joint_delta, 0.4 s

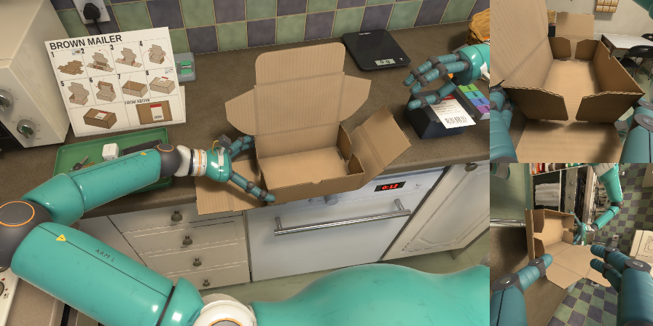R joints 143 98 -105 94 -8 78 99, 456 -212 1163, -9 90 -43, -13 42 90, 55, tips 0 -36 146, 12 35 147, -12 35 147. L joints 138 90 -126 118 11 38 163, 449 103 999, 3 -94 -35, -100 -4 1, 126, tips 0 91 136, 12 -90 137, -12 -86 140. Torso joints 392. Base. Camera -15 184 1617, 62 -5 -79, -14 -99 -5

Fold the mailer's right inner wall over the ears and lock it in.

R426588471584535397471501t500500500i500501500m500500500 L500500500500500500500499t500498501i500503502m500501500 B500500500
